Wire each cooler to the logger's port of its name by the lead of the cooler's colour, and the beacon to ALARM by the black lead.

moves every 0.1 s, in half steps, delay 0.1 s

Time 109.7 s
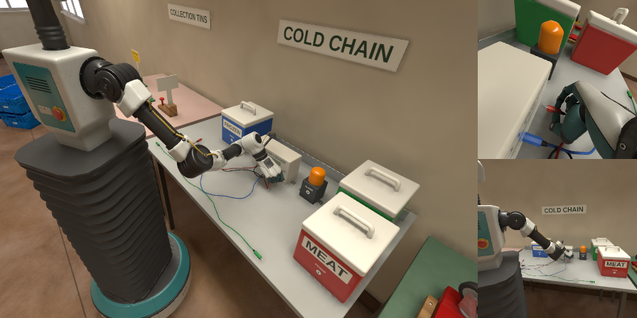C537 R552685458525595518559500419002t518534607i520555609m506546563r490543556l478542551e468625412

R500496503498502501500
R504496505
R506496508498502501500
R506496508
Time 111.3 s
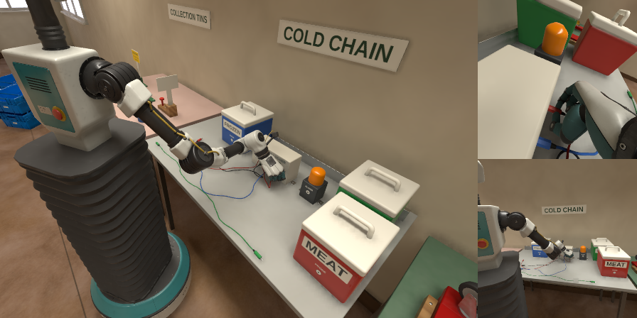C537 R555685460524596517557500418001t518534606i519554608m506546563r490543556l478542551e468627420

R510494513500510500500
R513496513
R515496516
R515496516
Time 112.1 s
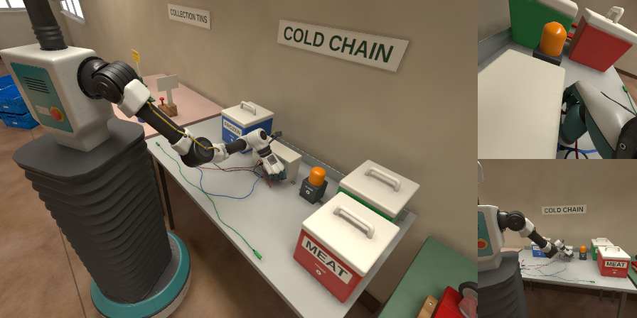C537 R556684462525596514550500414001t515535606i519555608m506546563r490543556l478542551e469627428

R505496506
R497496500
R496498498t505518488
R496498498500502500500
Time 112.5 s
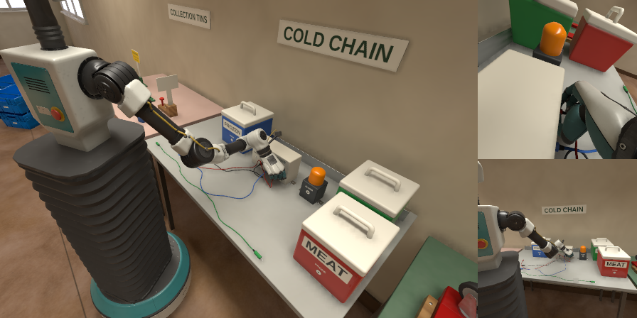C537 R556684462525596515551500414001t516534606i519555608m506546563r490543556l478542551e469627426

hold
hold
R498498501t503514491i503484489
R500498503t501505497i501494497
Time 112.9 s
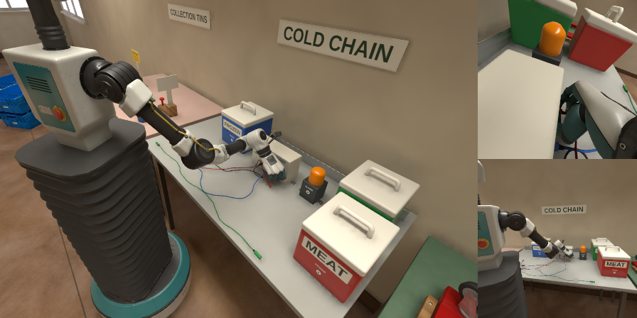C537 R556684461525596515550500413001t516534607i519555608m506546563r490543556l478542551e469627425

Rt500499500i500501500
R498496501t500496500i500503500
R495492497t500494500i499504500
R487484490t500489500i498513499m500499505r500498503l501499504
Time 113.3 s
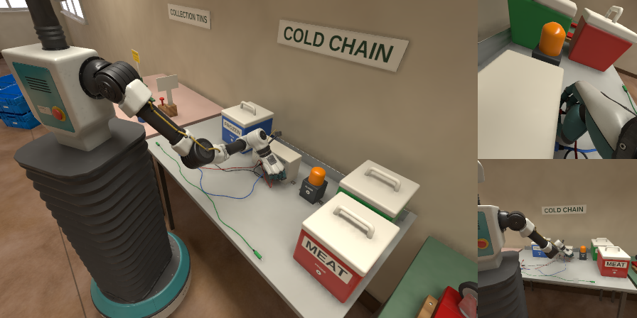C537 R556684461525596515550500413003t516533607i519557609m506546563r490543556l478542551e469627425

R478474482t501493500m500498507r500499503l501499503
R470468475t501498500i499507499m500498507r500498506l501498506
R465466472t501502500m500500506r500499503l500500503
R465472472t501502500i500499500m500500505l500500503
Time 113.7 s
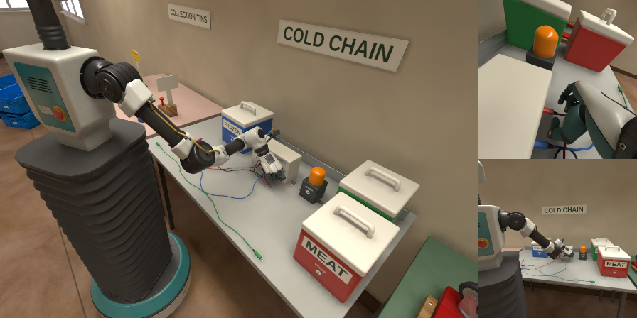C537 R552680458525596515550500413017t516524607i517569608m506544569r490542560l478540555e469625416

R474480480i500499500r500500502l500500502
R484488490
R492492496r500500502
Rr500500502l501500501
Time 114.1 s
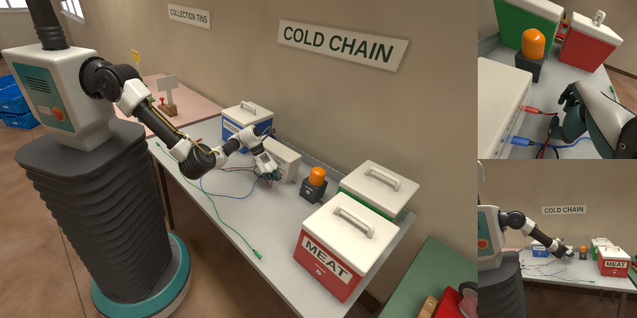C537 R547676454525596515550500413015t517526607i517568608m506543574r490541563l478540558e471620406

hold
Rr500500502
Rr500499501l500499501
Rr500499501
R497496500500502500500
R497492492500516497500
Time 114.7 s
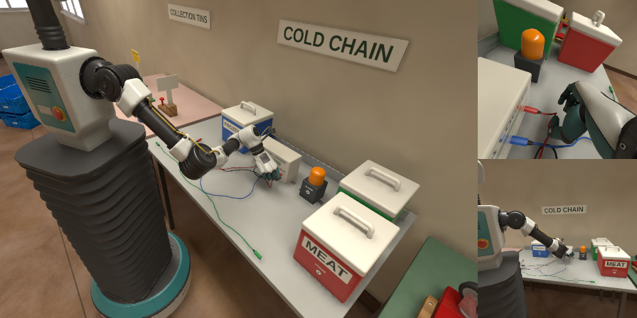C537 R547676453525596515550500413014t517526607i517568608m506543574r490540566l479539560e471620405

R496488488502534496500
R492484483503548495500
R491482482503552495500
R489480483502550493500
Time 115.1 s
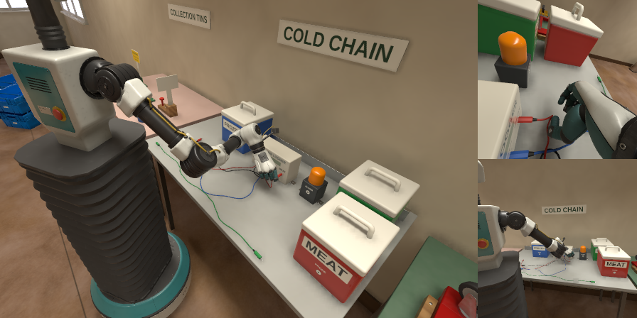C537 R546674450531595509525501403014t517526607i517568608m506543574r490540566l479539560e472621409

R487482487501542494500
R489488493500526497500
hold
hold
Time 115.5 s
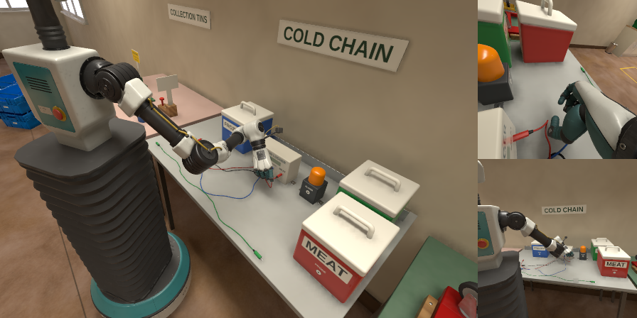C537 R544672448536593502500502400014t517526607i517568608m506543574r490540566l479539560e472622413

B500500499
B501501492
B503502480
B506503465
